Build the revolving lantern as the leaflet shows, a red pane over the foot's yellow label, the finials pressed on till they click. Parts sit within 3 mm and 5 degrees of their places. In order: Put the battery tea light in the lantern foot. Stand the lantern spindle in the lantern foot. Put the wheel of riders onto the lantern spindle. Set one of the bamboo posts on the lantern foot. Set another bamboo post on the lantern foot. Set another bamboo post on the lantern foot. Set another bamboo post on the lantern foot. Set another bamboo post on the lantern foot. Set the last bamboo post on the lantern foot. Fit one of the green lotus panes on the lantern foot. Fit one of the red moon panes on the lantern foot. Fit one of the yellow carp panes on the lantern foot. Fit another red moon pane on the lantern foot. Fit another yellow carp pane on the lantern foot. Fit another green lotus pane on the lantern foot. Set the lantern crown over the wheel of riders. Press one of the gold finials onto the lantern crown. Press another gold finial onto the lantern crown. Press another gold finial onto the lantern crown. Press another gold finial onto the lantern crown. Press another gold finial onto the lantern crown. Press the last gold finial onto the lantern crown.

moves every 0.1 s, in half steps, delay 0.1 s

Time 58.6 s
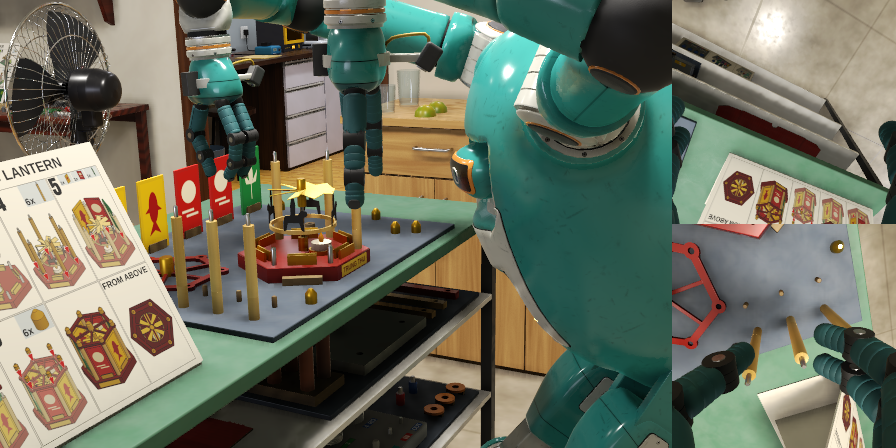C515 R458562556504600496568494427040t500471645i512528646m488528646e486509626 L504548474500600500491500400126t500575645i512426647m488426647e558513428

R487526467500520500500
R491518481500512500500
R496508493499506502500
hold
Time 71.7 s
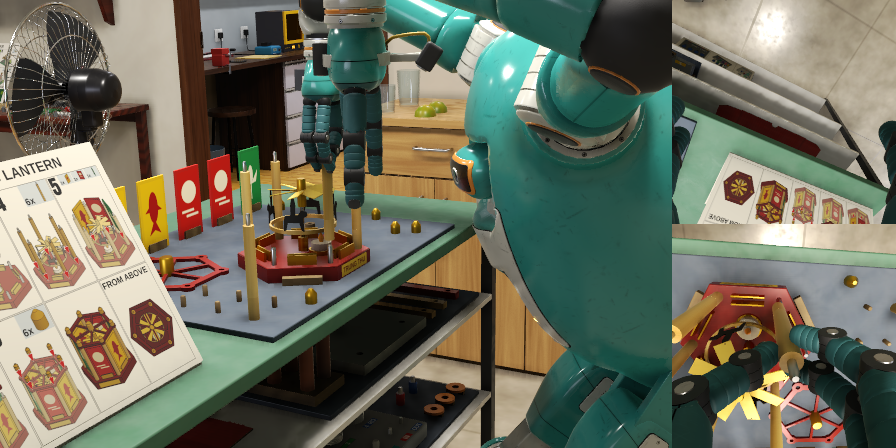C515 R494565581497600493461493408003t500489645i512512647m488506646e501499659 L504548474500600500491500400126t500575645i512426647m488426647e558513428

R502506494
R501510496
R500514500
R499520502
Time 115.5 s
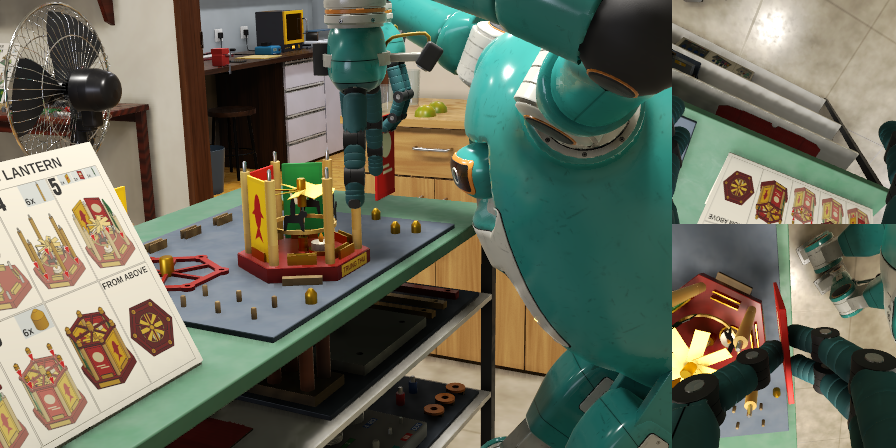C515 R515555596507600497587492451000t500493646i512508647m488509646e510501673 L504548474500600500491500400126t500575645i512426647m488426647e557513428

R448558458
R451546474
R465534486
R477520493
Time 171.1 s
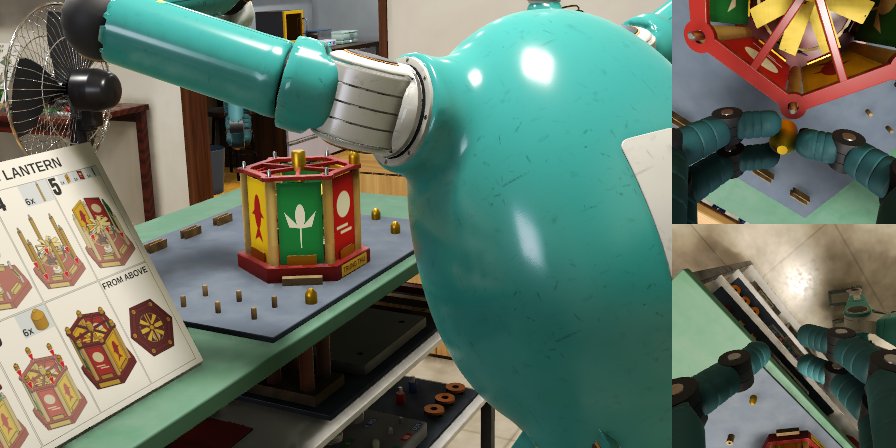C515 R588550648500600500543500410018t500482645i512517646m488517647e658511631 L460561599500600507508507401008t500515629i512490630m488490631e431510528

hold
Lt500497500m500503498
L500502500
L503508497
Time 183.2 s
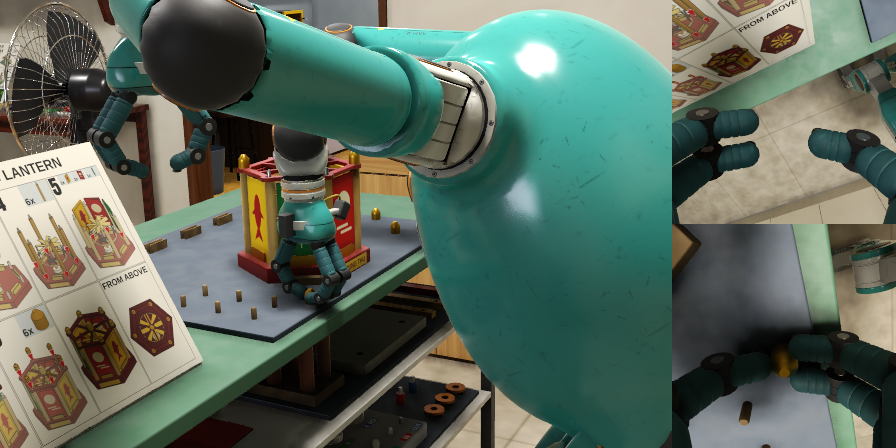C515 R487609554502600498576497435010t500484630i512511631m488511631e501530625 L450549492500600500585500553029t500524630i512477631m488477631e475512425

R500498500t500501498i500499499m500499499
R499494502t500503497i500498498m500499498
R500488500t500503498i500499499m500500499
R500478500t500504499i500498499m500499499
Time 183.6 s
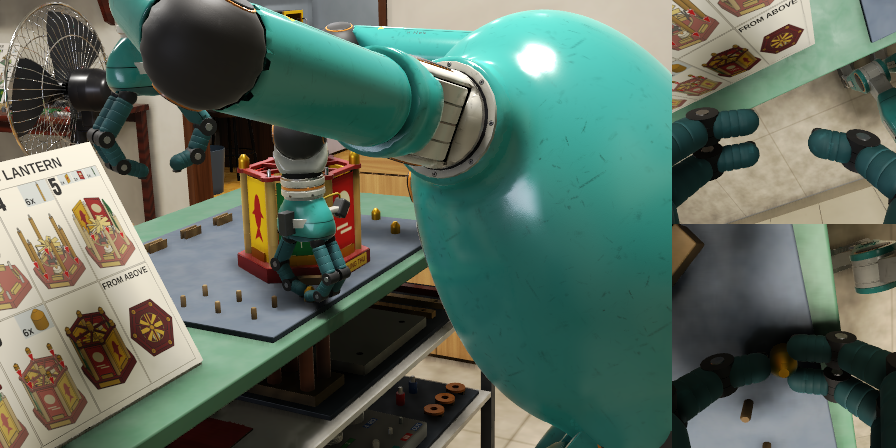C515 R487608554502600498576497435009t500484629i512510630m488510630e502529625 L450549492500600500585500553029t500524630i512477631m488477631e475512425

R497458497500498500500t500503500
R492436491499496498500m500498499
R485416494499494498500e507450498
R477402502499492498500e512440501
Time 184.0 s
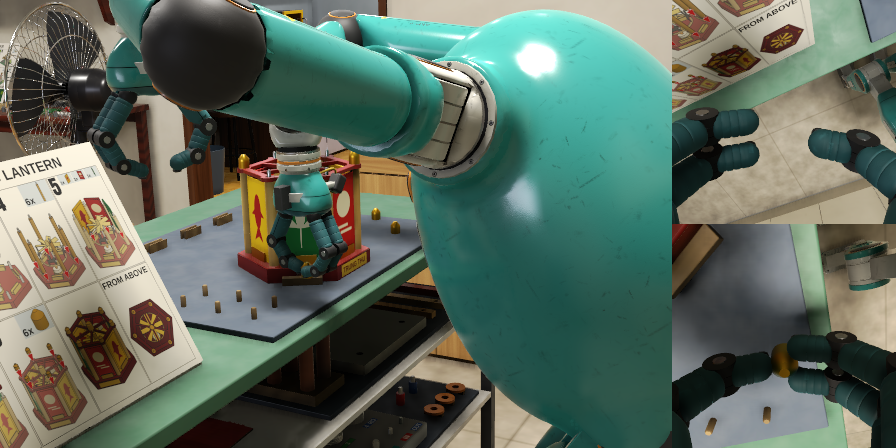C515 R486597553503600497577496436009t500485630i512510630m488510630e502524625 L450549492500600500585500553029t500524630i512477631m488477631e475512425

R474400518499494498500
R474404534499494498500
R473410552499492498500t500503498i500497499m500497499
R472416563501492498500
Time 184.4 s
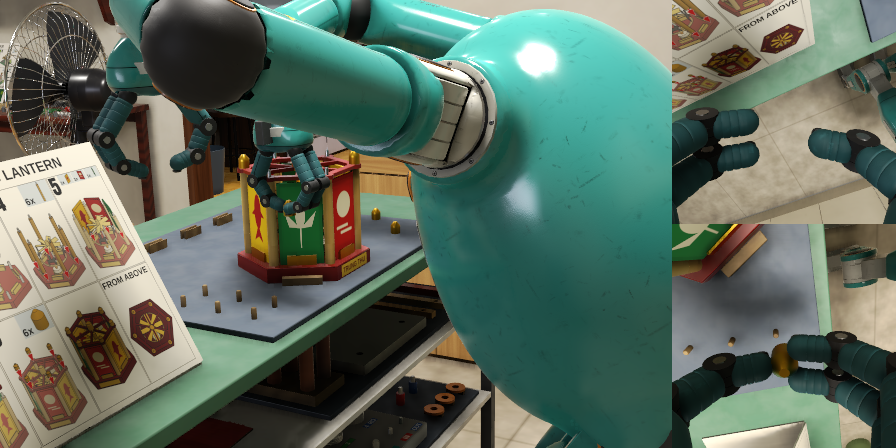C515 R480575558504600496580495441009t500485630i512510630m488510630e506513628 L450549492500600500585500553029t500524630i512477631m488477631e475512425

R473432571501494498500t500504498
R475448574499494498500e531482536
R479472565499494498500
R486492548
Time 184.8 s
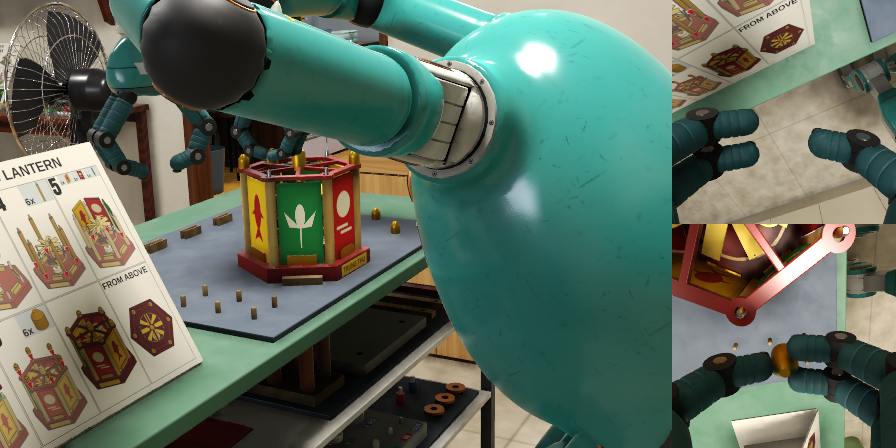C515 R475562573505600496583493445008t500485629i512510631m488510631e513508636 L450549492500600500585500553029t500524630i512477631m488477631e475512425

R494502529
R498504516502498501500
R498504506
hold
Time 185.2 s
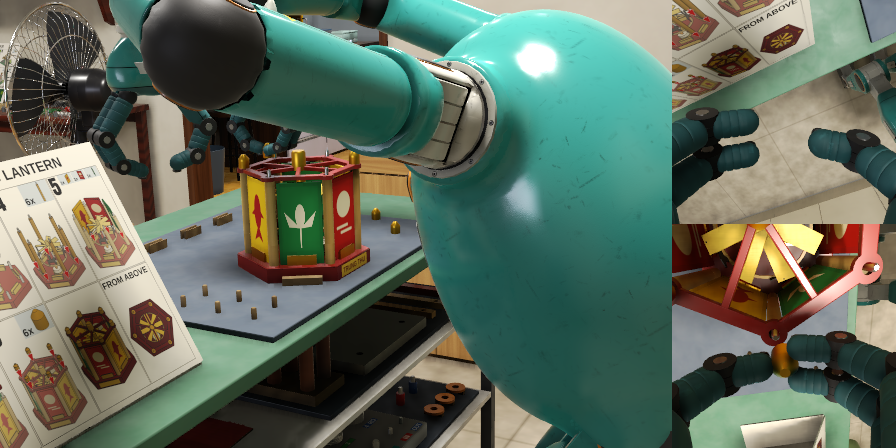C515 R473562579506600496584493446008t500485629i512510631m488510631e516509640 L450549492500600500585500553029t500524630i512477631m488477631e475512425

hold
R499508504
R496516507
R496520507
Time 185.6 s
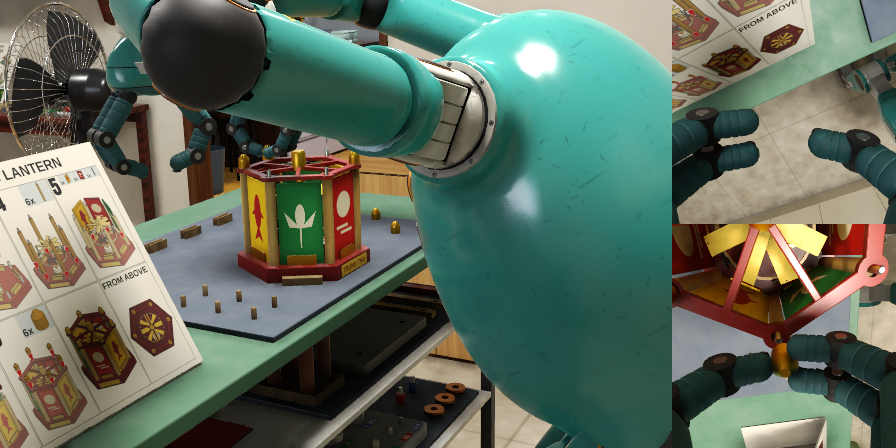C515 R473563580506600497584493446008t500485629i512510631m488510631e515509640 L450549492500600500585500553029t500524630i512477631m488477631e475512425

R499520502
R500516500
R500512500
R500510500
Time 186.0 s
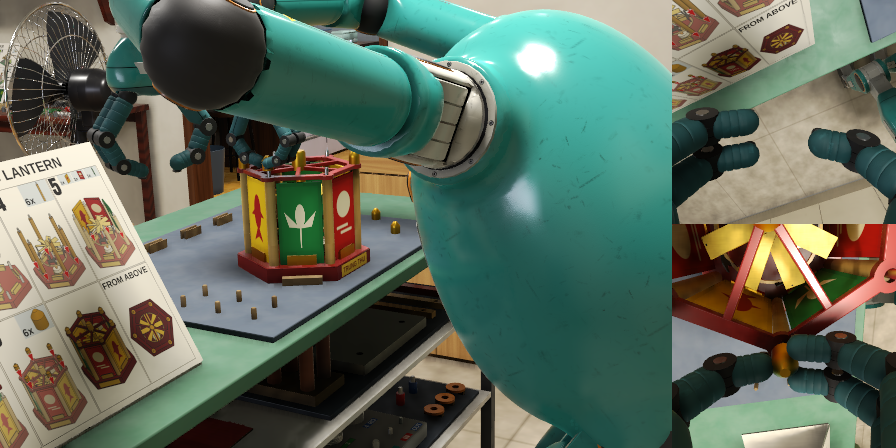C515 R473567581506600497584493446008t500485629i512510631m488510631e515512641 L450549492500600500585500553029t500524630i512477631m488477631e475512425

R500510500
hold
hold
hold
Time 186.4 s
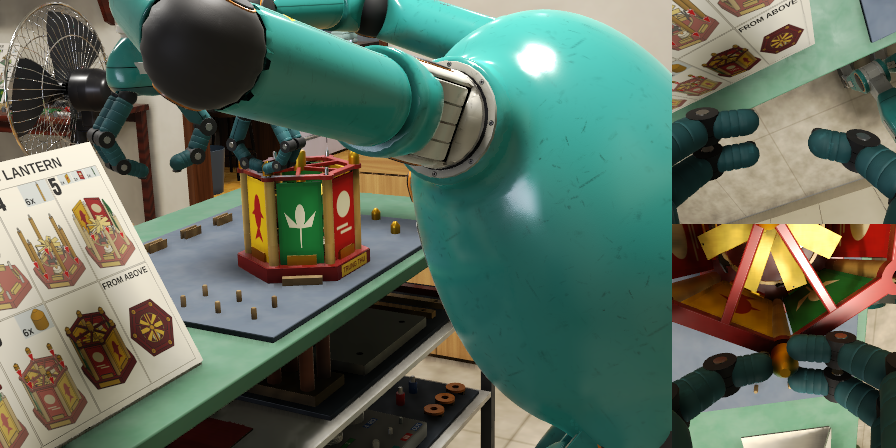C515 R473569581506600496584493446008t500485629i512510631m488510631e515513641 L450549492500600500585500553029t500524630i512477631m488477631e475512425

R500502500t500507496i500493496m500493496
Rt500513492i500488493m500488493
R500502500t500518488i500485490m500485490
R500504500i500485490m500486491
R500508500i500484490m500485491
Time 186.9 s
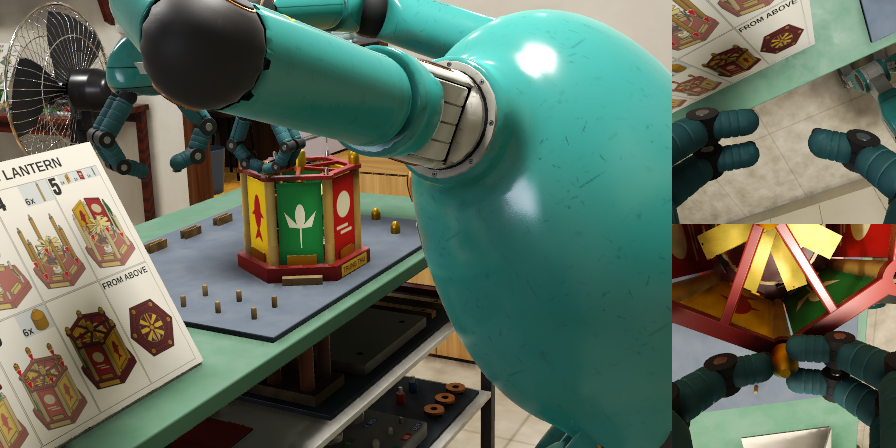C515 R473569581506600496584493446006t500486629i512509630m488508630e515513641 L450549492500600500585500553029t500524630i512477631m488477631e475512425

R500512500t500518489
R500516500
R500520500
R502520501
hold
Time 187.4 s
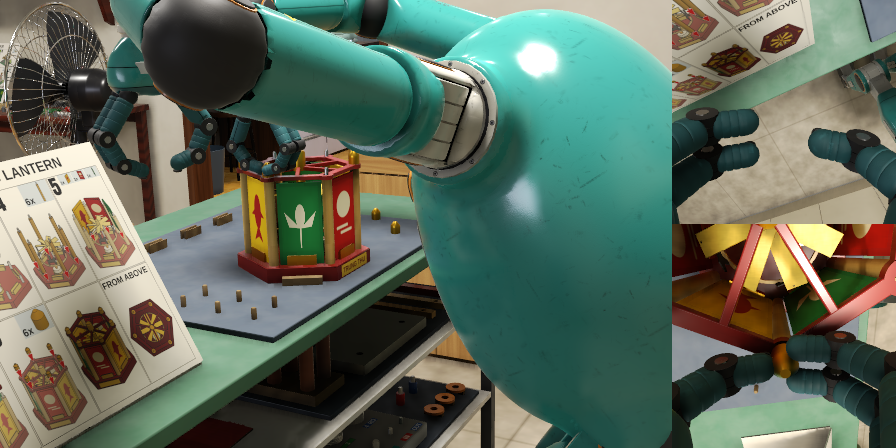C515 R472569580505600496584494446007t500486629i512510630m488509630e515513641 L450549492500600500585500553029t500524630i512477631m488477631e475512425

R499512502
R499504502e502496501
R499498502e504492501
R500494500
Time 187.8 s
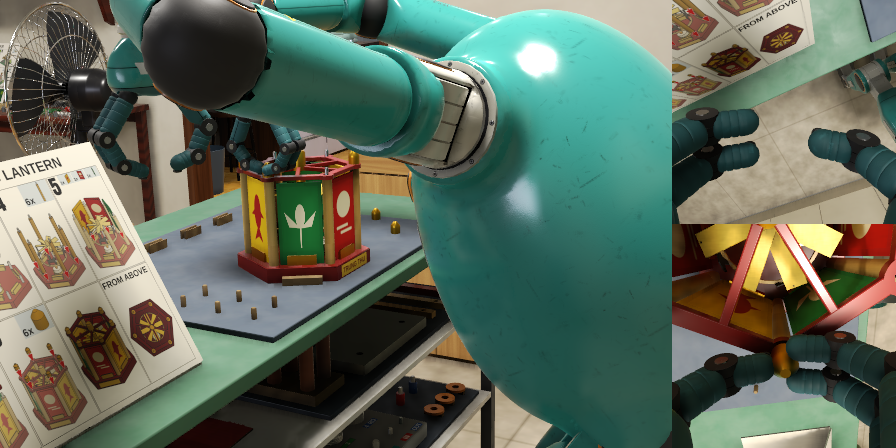C515 R473569580505600496584493446006t500486629i512510630m488509630e515513641 L450549492500600500585500553029t500524630i512477631m488477631e475512425

R500492500
Rt500517488i500485491m500486491
Rt500513491i500488493m500489493
R500500500
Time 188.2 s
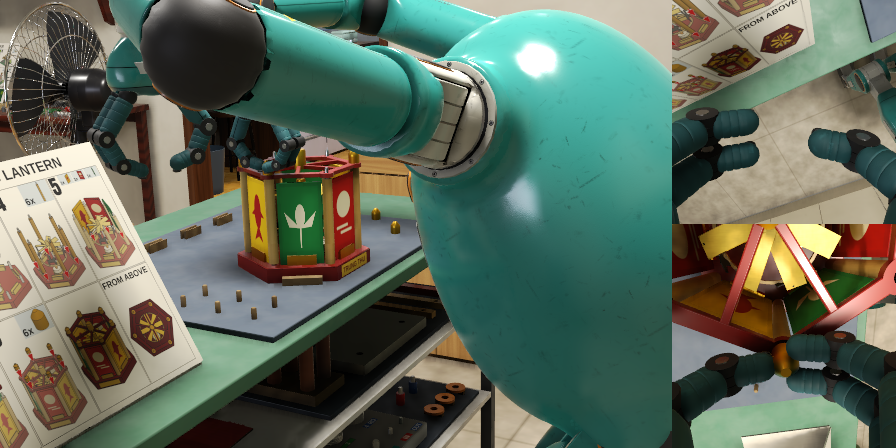C515 R473568581506600497584493446006t500486629i512510631m488509631e515512641 L450549492500600500585500553029t500524630i512477631m488477631e475512425

Rt500510494i500491495m500492495
R500504500t500504498i500497498m500497498
R500508500t500499500i500501500m500501500
Rt500498500i500502500m500502500
Rt500496500i500503500m500503500
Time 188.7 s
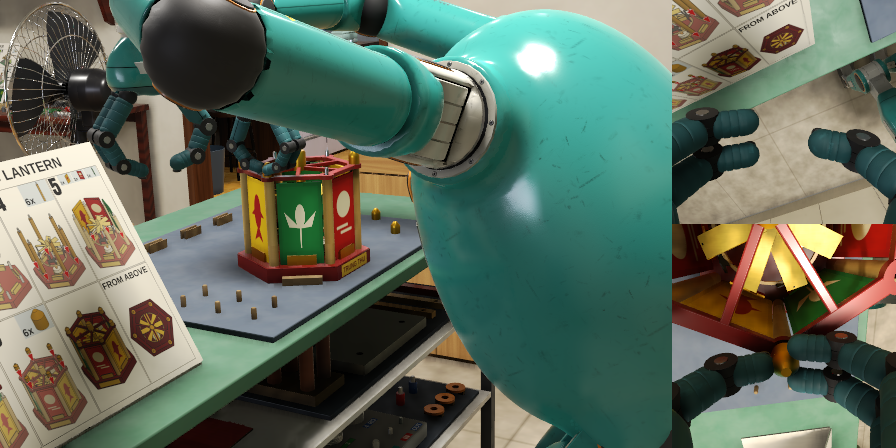C515 R473569581506600497584493446008t500485630i512511631m488510631e515513641 L450549492500600500585500553029t500524630i512477631m488477631e475512425

Rt500496500i500504500m500504500
R500498500t500489500i500514500m500515500
R500490500t500487500i500517500m500518500
R500482500t500490500i500513500m500514500
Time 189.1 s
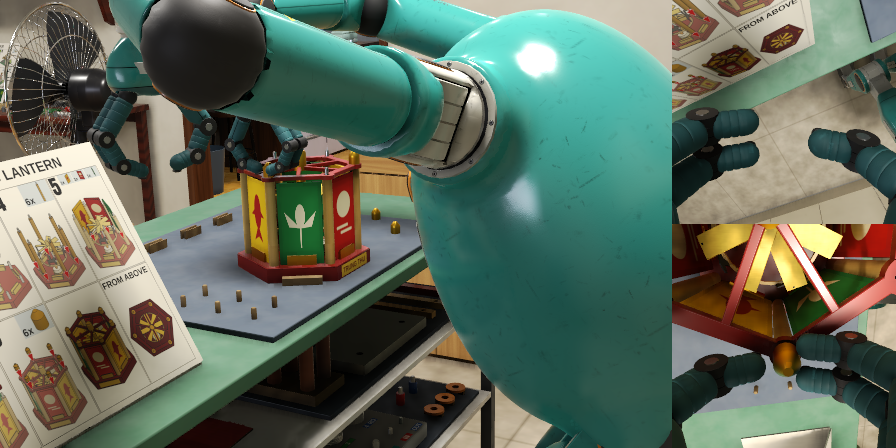C515 R473569581506600497584493446024t500478630i512519631m488518631e515513641 L450549492500600500585500553029t500524630i512477631m488477631e475512425

R500474500
R501470502
R507474510
R516480523
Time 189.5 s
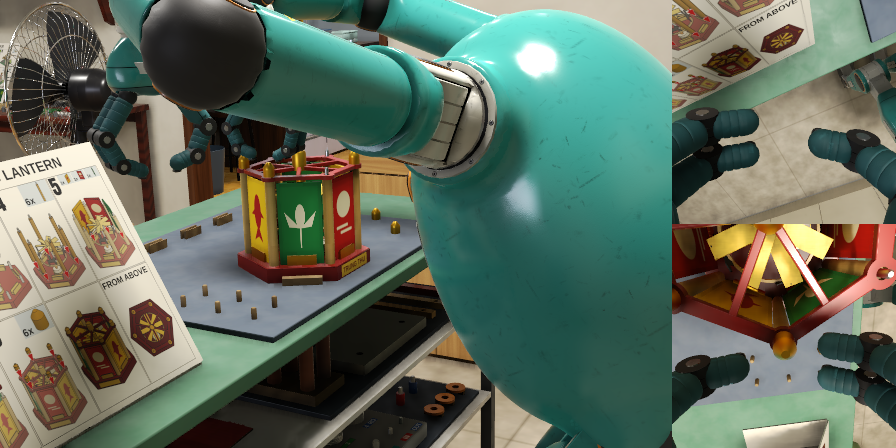C515 R473563581506600496584493446042t500470630i512528631m488529631e516510641 L450549492500600500585500553029t500524630i512477631m488477631e475512425

R528486548e539492538
R538490569e557494554
R549496583499500502500e572500562
R554502588e582504563
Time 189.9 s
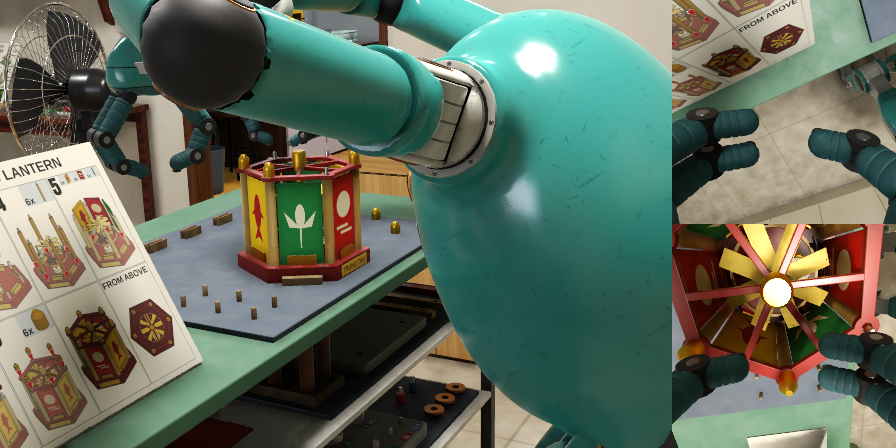C515 R480560593505600496584494446042t500470630i512528631m488529631e524509648 L450549492500600500585500553029t500524630i512477631m488477631e475512425

R553508590
R554514588
R555526584502500501500
R554542580
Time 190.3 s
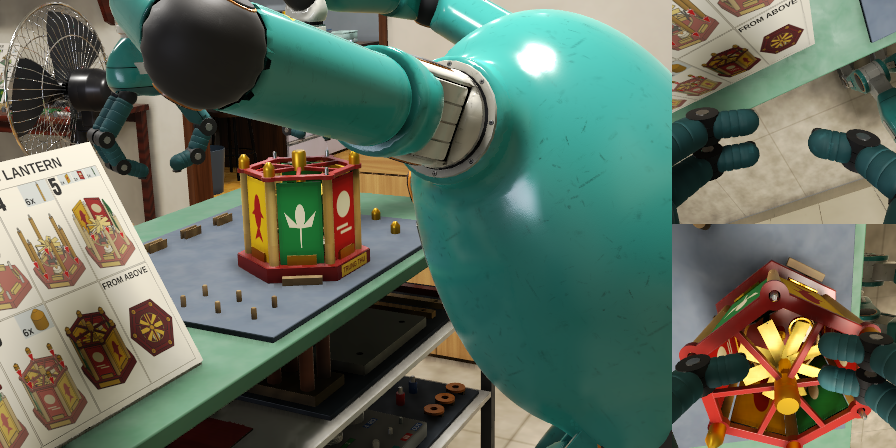C515 R492562612504600496584495446042t500470630i512528631m488529631e543511662 L450549492500600500585500553029t500524630i512477631m488477631e475512425

R556556568e587518531
R557566556
R557572548502500501500
R558576544
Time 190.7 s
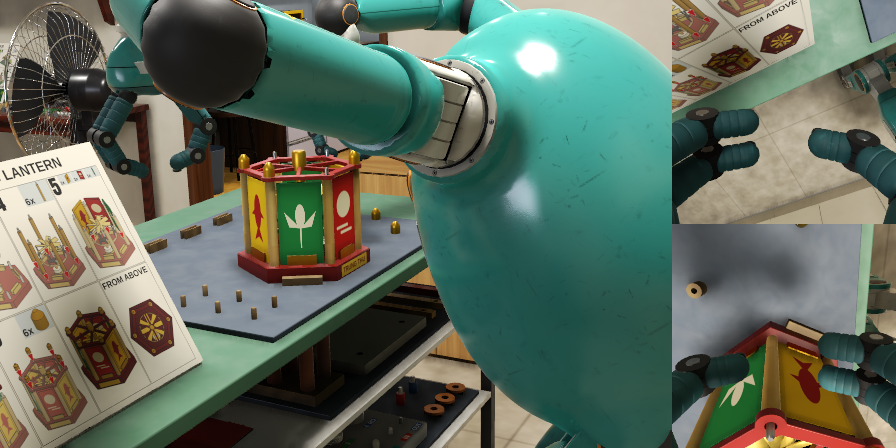C515 R504575626504600497584495446042t500470630i512528631m488529631e562516669 L450549492500600500585500553029t500524630i512477631m488477631e475512425

R557578541
R555576541
R549568539
R540556534501500502500
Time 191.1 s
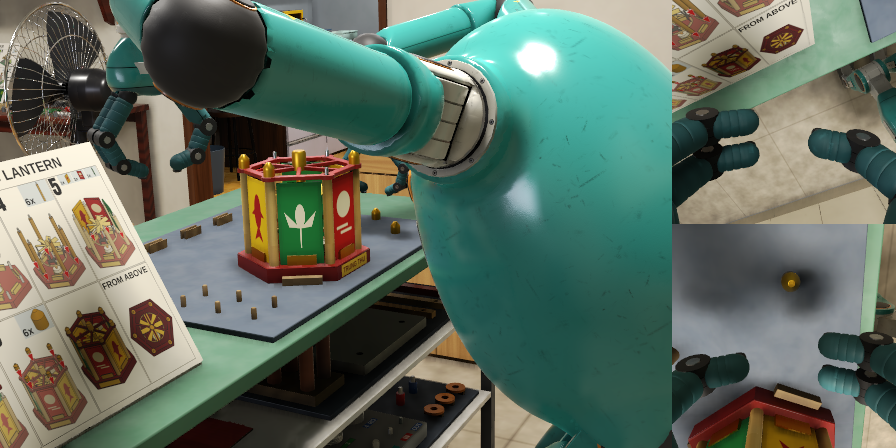C515 R517592636503600498584496446042t500470630i512528631m488529631e578520671 L450549492500600500585500553029t500524630i512477631m488477631e475512425

R528540525
R518524516
R509512507
hold
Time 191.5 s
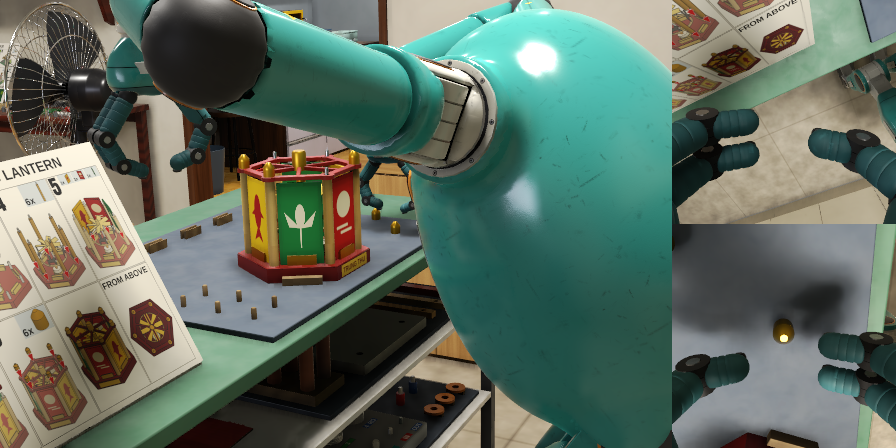C515 R522600641502600498584497446042t500470630i512528631m488529631e586521671 L450549492500600500585500553029t500524630i512477631m488477631e475512425

hold
hold
R499506502t500507500i500494500m500495500
R499514504
R499526504m500495500
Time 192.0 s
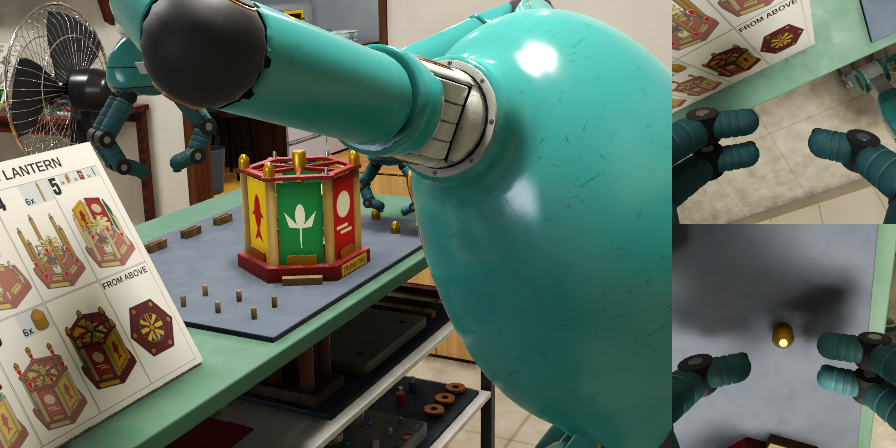C515 R522601641502600498584497446037t500473630i512526631m488527631e586521671 L450549492500600500585500553029t500524630i512477631m488477631e475512425

R499536502i500494500m500495500
R500534500i500494500m500495500
R501526498t500501500i500494500m500495500
R500514500t500502500i500494500m500495500
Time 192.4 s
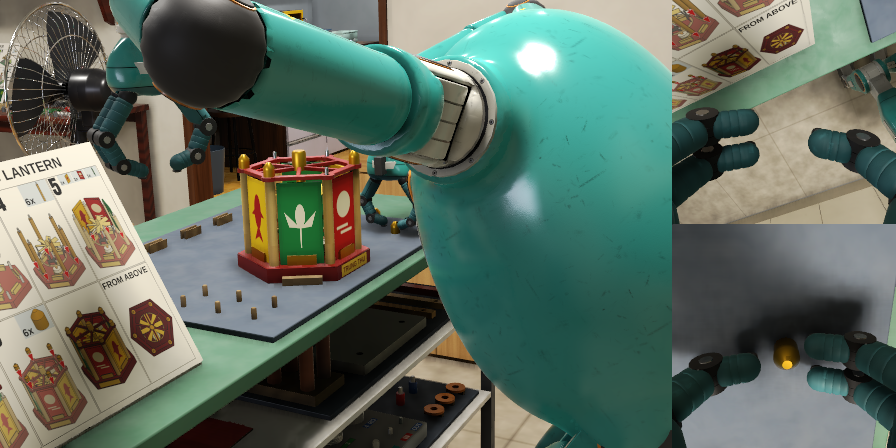C515 R522608641503600498584497446026t500477630i512519631m488521631e585524671 L450549492500600500585500553029t500524630i512477631m488477631e475512425

R502506501t500503500i500494500m500495500
Rt500504500i500494500m500495500
Rt500504500i500494500m500495500
Rt500504500i500494500m500495500
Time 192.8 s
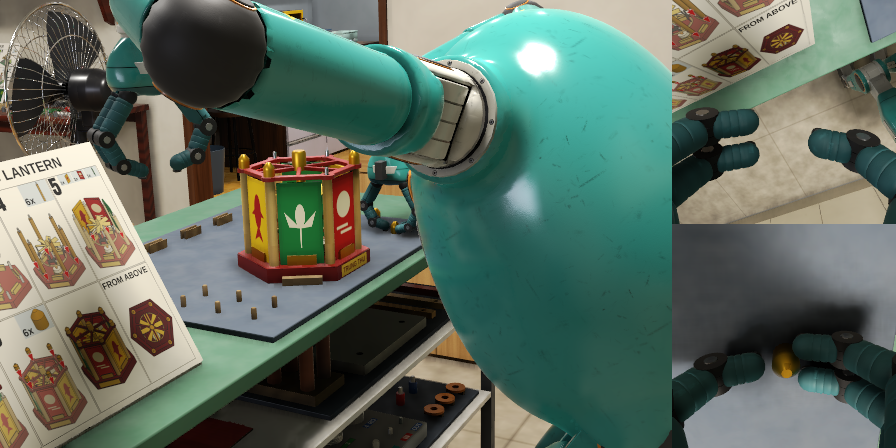C515 R523609641502600498584497446017t500480630i512513631m488515631e584525671 L450549492500600500585500553029t500524630i512477631m488477631e475512425

Rt500504500i500494500m500495500
Rt500505499i500494499m500495499
R500498500t500500499i500499499m500494499
R500496500t500501498i500498498m500499499
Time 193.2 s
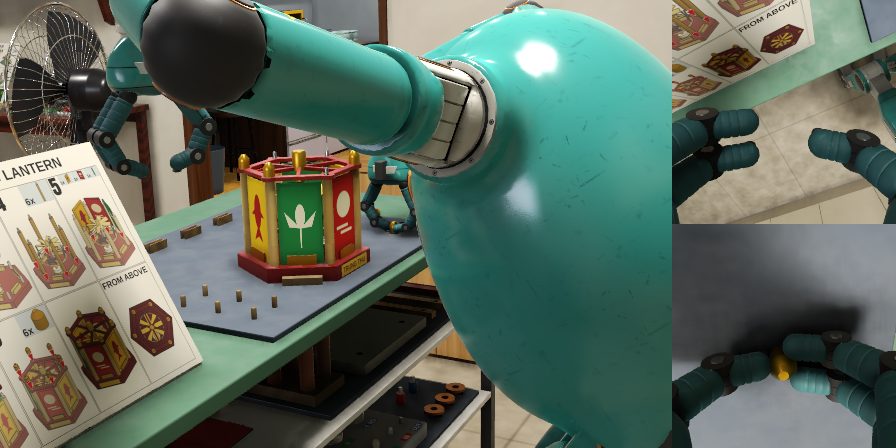C515 R523609641502600498584497446009t500484630i512507632m488511631e584525671 L450549492500600500585500553029t500524630i512477631m488477631e475512425

R500494500t500503498i500497498m500498499
R500488500i500498499m500500499
R498478499i500498499m500499499
R497460495501492498500m500498499
